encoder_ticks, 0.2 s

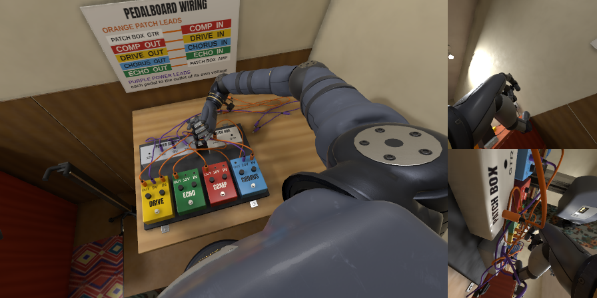R joints 62 43 -93 57 -26 87 -14, 504 -181 106, 24 88 -42, -96 27 1, 33, tips 15 13 110, 15 80 111, 6 43 74, -10 40 66, -22 39 59. L joints -1 65 -13 139 153 49 -98, 521 285 368, 86 0 -50, -50 0 -86, 33, tips 15 -13 110, 15 -80 110, 7 -43 74, -10 -40 66, -21 -39 60. Torso joints 795. Base. Head -36 58. Camera 106 -40 672, 43 -31 -85, -59 -81 0
2755,2532,989,2700,1749,3035,1891,33,15,13,110,15,80,111,6,43,74,-10,40,66,-22,39,59,2033,2782,1901,3631,3785,2603,936,33,15,-13,110,15,-80,110,7,-43,74,-10,-40,66,-21,-39,60,795,0,0,2048,1637,2710

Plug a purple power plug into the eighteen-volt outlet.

2755,2533,989,2700,1749,3035,1890,34,15,13,110,15,81,111,6,43,74,-10,40,66,-21,39,59,2034,2782,1901,3631,3785,2603,936,34,15,-13,110,15,-81,110,7,-43,74,-10,-40,66,-21,-39,60,795,0,0,2048,1639,2709
